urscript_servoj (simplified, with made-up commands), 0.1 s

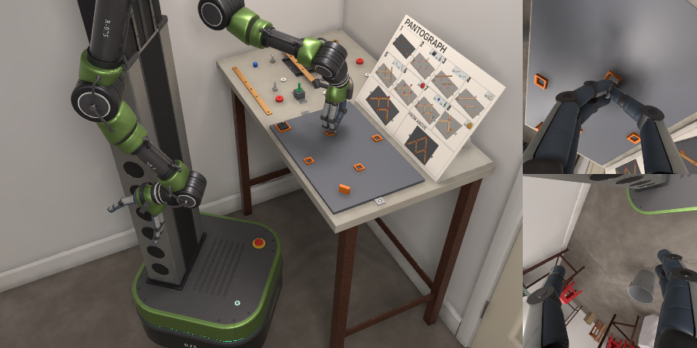R joints -14 -29 63 11 -105 14, -81 -238 718, -52 -11 -85, 85 -6 -52, 126, tips 0 -75 146, 12 74 147, -12 74 147. L joints -15 -10 94 -28 -79 -94, 398 155 840, -5 -20 -98, 41 89 -21, 0, tips 0 7 146, 12 -8 147, -12 -6 146. Torso joints 779. Base. Camera 581 -1127 1869, -22 69 -69, 96 27 -4
right: servoj([-0.2448, -0.4982, 1.0971, 0.1921, -1.8396, 0.2463])
right: rq_move(0)
right: set_thumb([0.000, -0.075, 0.146])
right: set_index([0.012, 0.074, 0.147])
right: set_middle([-0.012, 0.074, 0.147])
left: servoj([-0.2691, -0.1704, 1.6403, -0.4883, -1.3722, -1.6435])
left: rq_move(255)
left: set_thumb([0.000, 0.007, 0.146])
left: set_index([0.012, -0.008, 0.147])
left: set_middle([-0.012, -0.006, 0.146])
set_torso([0.779])
set_base([0.000, 0.000, 0.0000])

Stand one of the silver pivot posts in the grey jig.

right: servoj([-0.2469, -0.4981, 1.0984, 0.1941, -1.8411, 0.2484])
left: servoj([-0.2838, -0.2519, 1.6916, -0.5250, -1.2493, -1.5537])
left: set_thumb([0.000, 0.004, 0.145])
left: set_index([0.012, -0.001, 0.145])
set_base([0.000, 0.000, 0.0001])
